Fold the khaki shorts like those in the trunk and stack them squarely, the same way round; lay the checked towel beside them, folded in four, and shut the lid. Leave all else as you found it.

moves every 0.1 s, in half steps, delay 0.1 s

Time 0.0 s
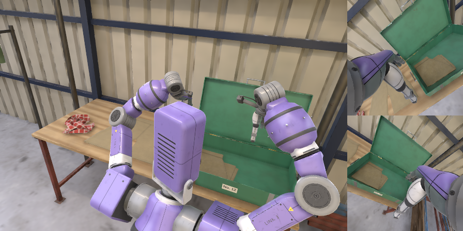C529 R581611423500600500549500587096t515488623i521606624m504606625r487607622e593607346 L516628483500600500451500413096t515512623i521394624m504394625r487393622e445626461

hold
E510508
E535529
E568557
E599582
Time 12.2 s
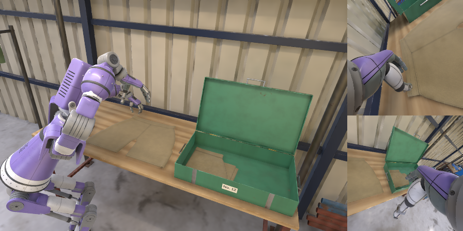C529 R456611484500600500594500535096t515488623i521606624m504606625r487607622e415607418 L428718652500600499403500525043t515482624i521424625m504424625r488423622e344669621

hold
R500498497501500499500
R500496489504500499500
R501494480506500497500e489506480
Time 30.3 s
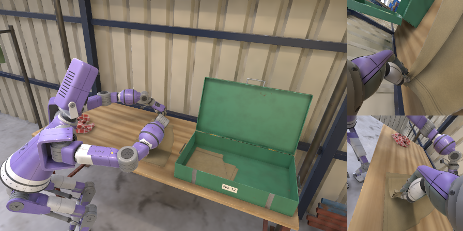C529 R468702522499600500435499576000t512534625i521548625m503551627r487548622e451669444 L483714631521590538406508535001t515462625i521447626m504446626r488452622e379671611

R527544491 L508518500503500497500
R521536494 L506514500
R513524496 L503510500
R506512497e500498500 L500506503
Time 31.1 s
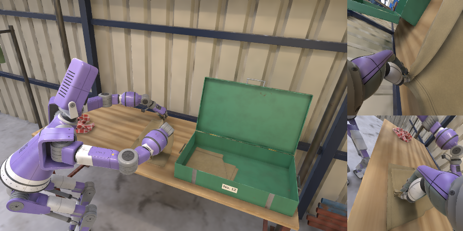C529 R474713520500600500435499576000t512534625i521548625m503551627r487549622e451673445 L486718630523589539407508535001t515462625i522447626m504446626r488453622e381673610

hold
R503506497 L501504501
R507514493 L504510499
R512522492 L510514496
R516526491 L511516495
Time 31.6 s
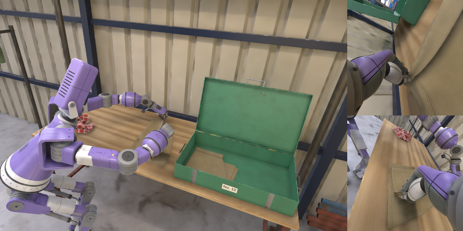C529 R475715520499600500435499576000t512534625i521548625m503551627r487549622e451674445 L486719630523589539407508535001t515462625i522447626m504446626r488453622e381673609

R517528489 L511518495
R516530488 L511520495
R516530488 L511518495
R517528489 L511518495
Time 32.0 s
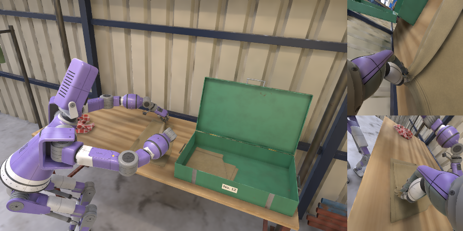C529 R478721518499600501435499576000t512534625i521548625m503551627r487549622e451676446 L489723628522589539407508535001t515462625i522447626m504446626r488453622e384675607

R517528489 L511518495
R517528489 L511518495
R513522490 L509514495
R509516492 L506510497
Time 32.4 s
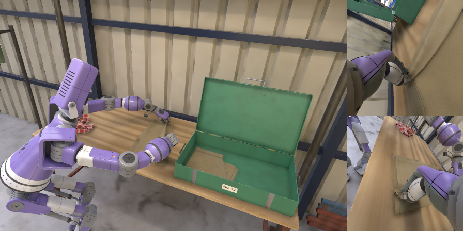C529 R482727516499600501435499576000t512534625i521548625m503551627r487549622e450679448 L492727627523589539407508535001t515462625i522447626m504446626r488453622e387677604

R504508496 L503506500
hold
R501502499
hold
hold
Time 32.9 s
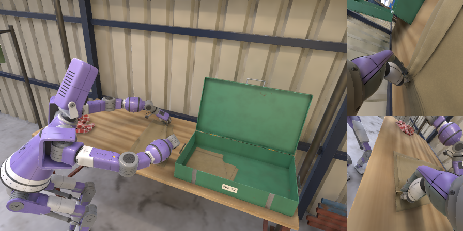C529 R483729515499600501435499576000t512534625i521548625m503551627r487549622e450680448 L493729626523589539407508535001t515462625i522447626m504446626r488453622e388678603

Rt508544477m503483490 Lt506458476i497527486m501514493
Rt506533485i498485492m502491493r500503500 Lt504469485i498518491m500507495r499495500
Rt504509496i500507500m501509499r500511500 Lt501494496i499497499m499494498r500489500
Rt503491500i500519501m501516499r500515500 Lt499512500i500484500m498487499r500482500
Rt503486501i499520501m501515499r501517499 Lt500516500i500483499m500486500
